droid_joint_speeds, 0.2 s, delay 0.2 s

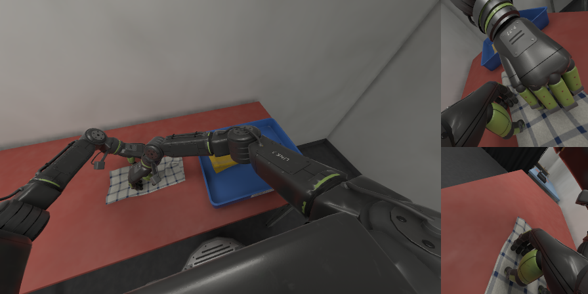R joints 68 -6 -95 59 91 -43 -33, 441 193 15, 1 0 -100, -1 100 0, 37, tips 15 20 124, 21 72 125, 4 72 125, -12 74 122, -28 76 109. L joints 58 32 -64 54 101 -72 -81, 547 197 15, 0 0 -100, -1 100 0, 36, tips 15 -20 124, 21 -72 125, 4 -72 125, -13 -73 122, -28 -75 109. Torso joints 466. Base. Camera 93 -21 609, 60 -19 -78, -30 -96 0

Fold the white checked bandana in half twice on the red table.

[0.00, 0.00, 0.00, -0.01, 0.00, 0.00, -0.01, 0.64, -0.002, 0.016, 0.003, 0.000, -0.017, -0.001, 0.000, -0.010, 0.001, 0.000, -0.012, 0.000, 0.000, -0.015, 0.000, 0.00, 0.00, 0.00, -0.01, 0.00, 0.00, 0.00, 0.62, -0.001, -0.013, 0.005, 0.000, 0.009, 0.004, 0.002, 0.011, 0.001, 0.000, 0.014, 0.000, 0.000, 0.014, 0.000, 0.000, 0.000, 0.000, 0.00]
